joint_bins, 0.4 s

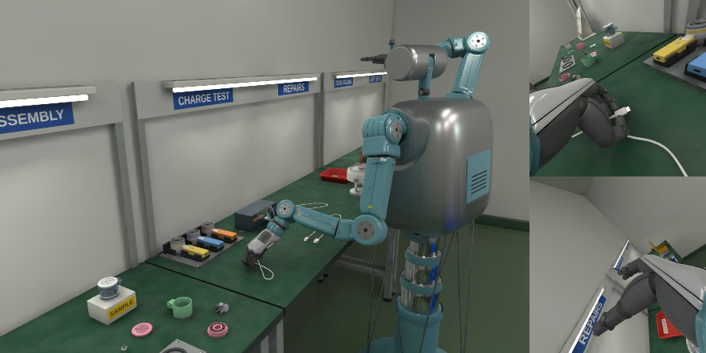R joints 8 146 32 132 -124 77 19, 465 -280 682, 99 15 4, 15 -99 0, 96, tips 15 -12 123, 21 106 124, 4 106 125. L joints -8 17 21 105 -16 -77 93, 343 535 6, 34 6 -94, 16 -99 0, 3, tips 18 -34 106, 18 -60 107, 6 -43 71. Torso joints 360. Base. Camera -622 1307 656, 73 -63 -26, -66 -75 -2

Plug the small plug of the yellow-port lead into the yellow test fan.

128 128 128 128 128 128 128 255 128 128 128 128 128 128 128 128 128 128 130 130 126 131 130 126 0 128 126 127 128 129 128 128 128 123 128 128 128 128
